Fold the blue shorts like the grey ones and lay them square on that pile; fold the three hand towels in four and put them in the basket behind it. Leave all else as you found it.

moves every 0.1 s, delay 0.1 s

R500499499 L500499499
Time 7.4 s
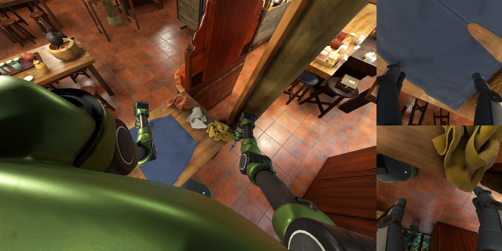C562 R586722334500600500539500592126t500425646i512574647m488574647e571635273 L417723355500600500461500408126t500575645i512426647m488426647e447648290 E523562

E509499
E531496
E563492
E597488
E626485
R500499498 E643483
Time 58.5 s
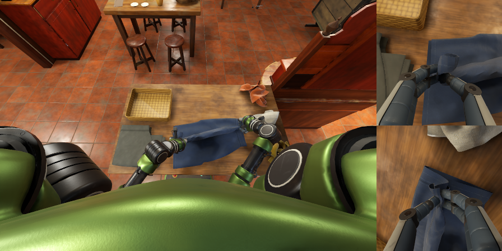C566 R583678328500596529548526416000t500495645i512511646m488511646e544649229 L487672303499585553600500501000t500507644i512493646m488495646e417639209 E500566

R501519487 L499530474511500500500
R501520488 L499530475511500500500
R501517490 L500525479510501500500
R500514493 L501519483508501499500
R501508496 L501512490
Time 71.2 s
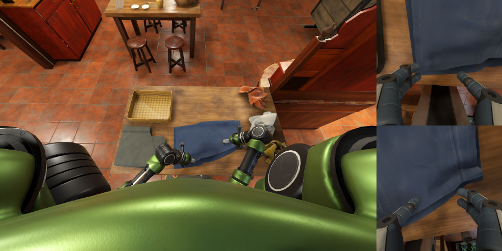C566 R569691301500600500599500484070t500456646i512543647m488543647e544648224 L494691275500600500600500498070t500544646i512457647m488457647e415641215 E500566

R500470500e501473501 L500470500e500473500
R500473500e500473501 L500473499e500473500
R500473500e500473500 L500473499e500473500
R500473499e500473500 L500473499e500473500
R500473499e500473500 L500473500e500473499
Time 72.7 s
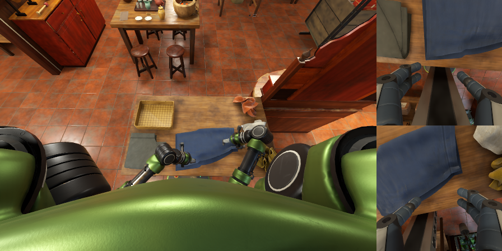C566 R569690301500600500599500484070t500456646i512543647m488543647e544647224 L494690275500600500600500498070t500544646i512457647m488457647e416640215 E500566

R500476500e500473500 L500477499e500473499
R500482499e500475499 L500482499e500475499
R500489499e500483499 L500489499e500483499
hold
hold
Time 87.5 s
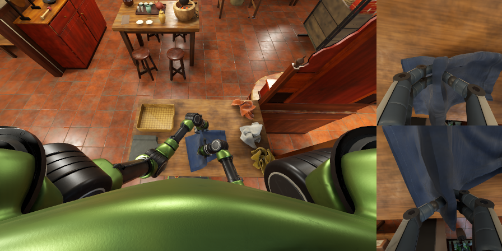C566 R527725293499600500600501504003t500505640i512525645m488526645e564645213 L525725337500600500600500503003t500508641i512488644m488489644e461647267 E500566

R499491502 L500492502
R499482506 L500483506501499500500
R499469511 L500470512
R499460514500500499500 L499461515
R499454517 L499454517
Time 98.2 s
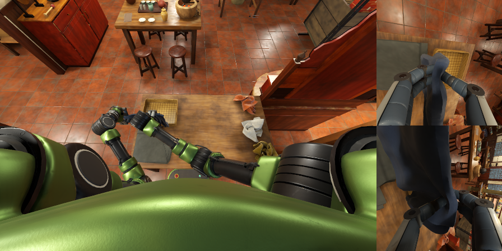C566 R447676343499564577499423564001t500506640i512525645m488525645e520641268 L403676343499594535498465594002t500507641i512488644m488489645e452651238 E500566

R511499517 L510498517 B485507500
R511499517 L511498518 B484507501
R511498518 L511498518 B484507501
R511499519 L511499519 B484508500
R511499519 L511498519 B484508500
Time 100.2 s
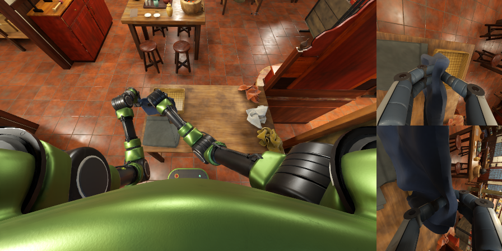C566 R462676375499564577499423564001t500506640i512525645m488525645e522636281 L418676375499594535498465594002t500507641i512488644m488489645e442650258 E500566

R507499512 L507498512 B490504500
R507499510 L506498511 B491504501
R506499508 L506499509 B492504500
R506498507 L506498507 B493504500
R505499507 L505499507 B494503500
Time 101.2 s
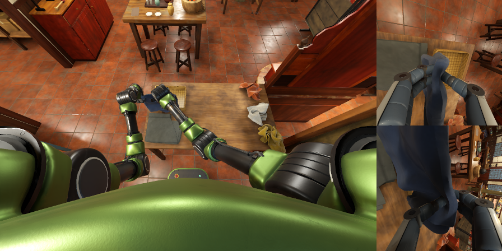C566 R465676382499564577499423564001t500506640i512525645m488525645e522635285 L421676381499594535498465594002t500507641i512488644m488489645e442649263 E500566

hold
R502499499
hold
hold
hold
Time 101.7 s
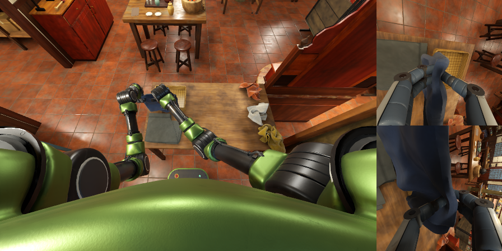C566 R465676382499564577499423564001t500506640i512525645m488525645e522635285 L421676382499594535498465594002t500507641i512488644m488489645e442649263 E500566

hold
hold
hold
hold
hold
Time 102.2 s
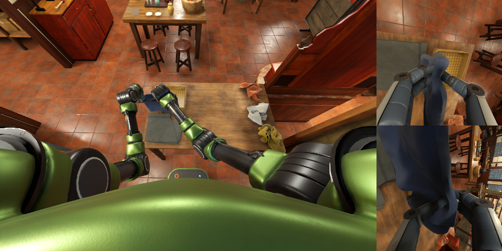C566 R465676382499564577499423564001t500506640i512525645m488525645e522635285 L421676382499594535498465594002t500507641i512488644m488489645e442649263 E500566

hold
hold
hold
hold
hold
hold
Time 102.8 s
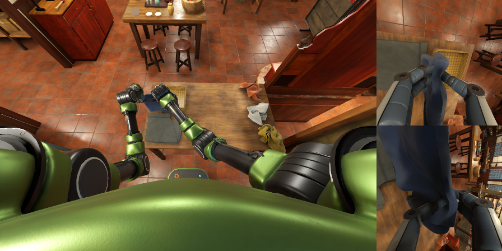C566 R465676382499564577499423564001t500506640i512525645m488525645e522635285 L421676382499594535498465594002t500507641i512488644m488489645e442649263 E500566

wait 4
R500502498499500500500 L500502499
R500507497 L499507498
R498513496497500500500 L498514498
R497518496496500500500 L497519498500501500500
R497521495495500500500 L496521497
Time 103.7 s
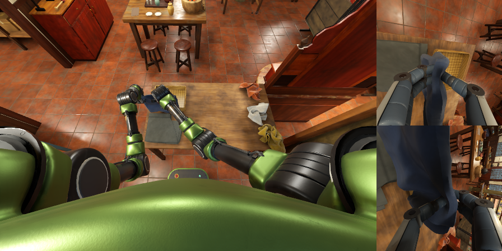C566 R465679382499566576499424566001t500506640i512525645m488525645e522634285 L421679382499594535498465594002t500507641i512488644m488489645e442649263 E500566

R497522493495500500500 L496522496
R498521491496500500500 L497522492
R499520489496500500500 L499521490
R500520487497500500500 L500520487
R500520486497500500500 L500519487
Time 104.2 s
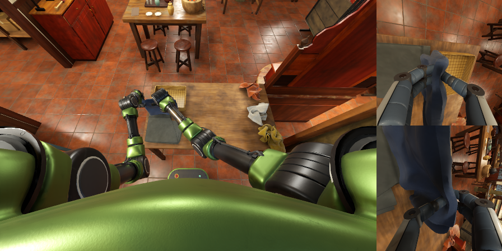C566 R463688379500570571499429570001t500506640i512525645m488525645e520633286 L419688379500594535499465594002t500507641i512488644m488489645e442650260 E500566

R500520485497500500500 L500520486
R500519485497500500500 L500520485
R500519485497500500500 L500520485
R501519484497500501500 L500519484
R501518483 L501518483
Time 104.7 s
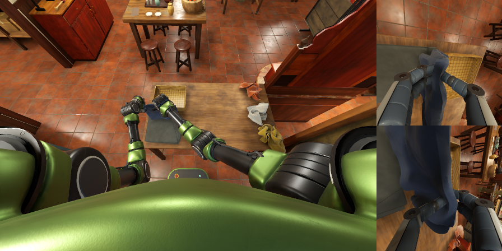C566 R463697373500573568499432573002t500506640i512525645m488525645e521634284 L419697374500594535499465594002t500507641i512488644m488489645e443650255 E500566

R501517482 L501517483
R501516481 L501517481
R501516481 L501516481
R501517480 L501516481
R501516481 L501515481
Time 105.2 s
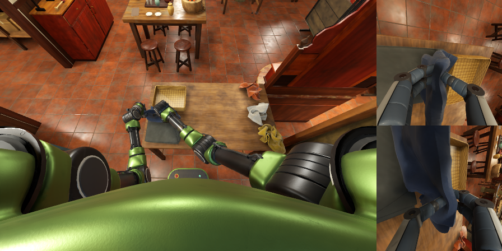C566 R463705366499574567500433574002t500506640i512525645m488525645e522637281 L419705367500594535499465594002t500507641i512488644m488489645e445651249 E500566

R501513484 L501513484
R502510487 L501510487
R501505492 L501506492
Rm500476492
R501500498
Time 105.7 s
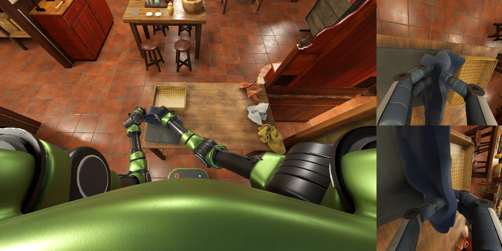C566 R463709361499574567500433574002t500506640i512525645m488525645e524639277 L419709362500594535499465594002t500507641i512488644m488489645e446651245 E500566

hold
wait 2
R501502496 L501501496
R501505492499500500500 L501504492
R501509487 L501509487
R501512483 L501512484
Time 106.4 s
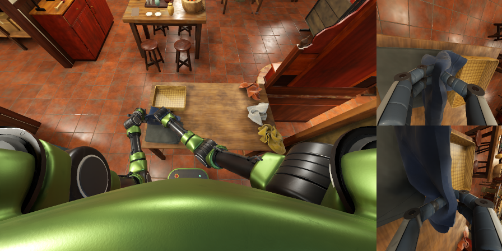C566 R463711360499575567500433575001t500506640i512525645m488525645e524639277 L419711361500594535499465594002t500507641i512488644m488489645e446651244 E500566

R502514481499500500500 L501514482
R501514480498499500500 L501515480499500500500
R501514480 L501515480
R501515480498499500500 L501515480
R501516480498500500500 L501515480
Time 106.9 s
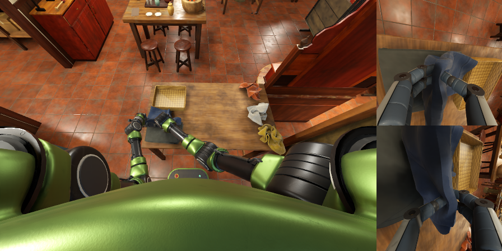C566 R463717353499576565499435576002t500506640i512525645m488525645e525641274 L419717354500594534499466594002t500507641i512488644m488489645e448651239 E500566

R501515480498500500500 L501515480
R501515480498500500500 L501515480
R502515480498500500500 L501515480
R502515480498500500500 L501515480
R501515480498500500500 L501515480
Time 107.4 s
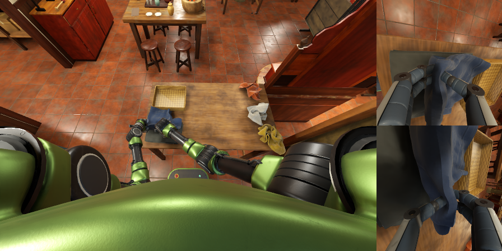C566 R463723345499578563499437578002t500506640i512525645m488525645e526642271 L419723346500594534499466594002t500507641i512488644m488489645e450651235 E500566

R501514480498500500500 L501515480
R501514479498500500500 L501514480
R501514479497500500500 L501514479
R501514479 L501514479
R501514479497500500500t500522484 L501513479
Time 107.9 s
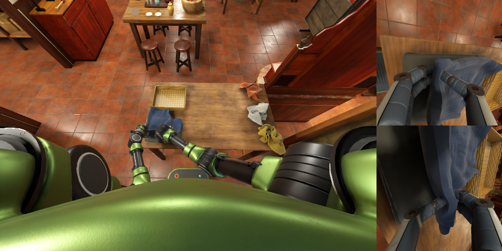C566 R463730337500580561499439580002t500506640i512525645m488525645e527643268 L419730338500594534499466594002t500507641i512488644m488489645e453650230 E500566

R501513479497499500500 L501513479
R501511482497499500500 L501511481
R501508485 L501508485
L501505490
R501502495
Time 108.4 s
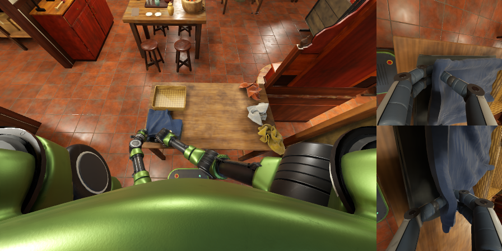C566 R463735329500582558498442582002t500506640i512525645m488525645e528644266 L419734331500594534499466594002t500507641i512488644m488489645e455649227 E500566

hold
hold
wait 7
R500499495 L501499495
R500500492499501501500 L500500491
R500500489 L500501487
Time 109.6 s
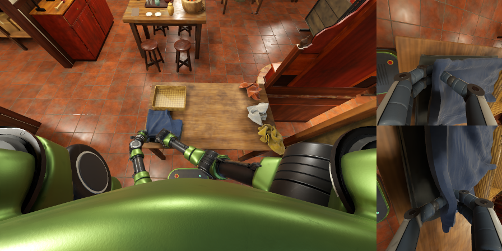C566 R463735329500582558498442582002t500506640i512525645m488525645e528644265 L419735330500594534499466594002t500507641i512488644m488489645e456649227 E500566

R501500488 L500501486
L501500489
Li500521490
hold
hold
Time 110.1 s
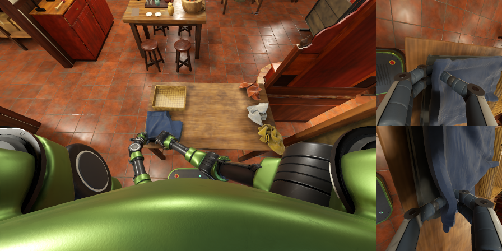C566 R463735325499582557500443582002t500506640i512525645m488525645e529645264 L419735326500594534499466594002t500507641i512488645m488489645e458648225 E500566

hold
Rt500517487i500480493m500479493 L500499499500501500500t500482489i500517492m500518491
Rt500494500i500492498m500492498 Lt500500499i500500498m500501498
R501499498t500471505i500507501m500507501 Lt500523504i500481502m500481502
Rt500458505i500513501m500514501 Lt500531505i500474502m500474502
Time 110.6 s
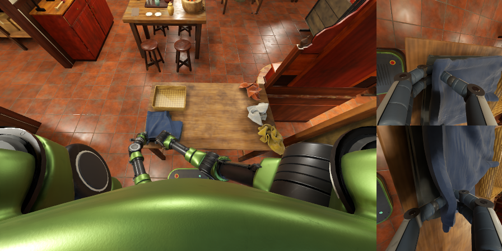C566 R463735325499582557500443582004t500503641i512524645m488524645e529645264 L419735326500594534500466594004t500509641i512487645m488488645e458648225 E500566

Rt500458503i500516501m500517501 Lt500533503i500473501m500472501
Rt500474500i500510500m500511500 Lt500518501i500485500m500484500
Rt500490499i500504500m500504500 Lt500506500i500494500m500494500
Rt500499500 Lt500499500i500500501
Li500501500m500501500
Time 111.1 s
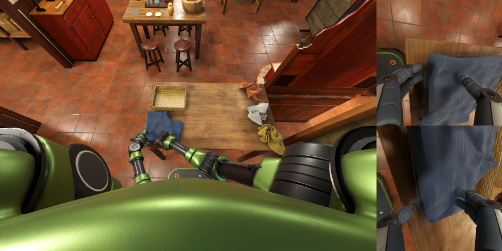C566 R463735325499582557500443582062t500459645i512538646m488539646e529645264 L419735326500594534500466594063t500541645i512461646m488461646e458648225 E500566

Li500501500
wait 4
R501498498 L501499497
R501496496499500500500 L501498495498500500500
R501492493497500500500 L501495491496500500500
R501489489496500500500 L501492488494500500500
R502486487495500500500 L501490486492500500500
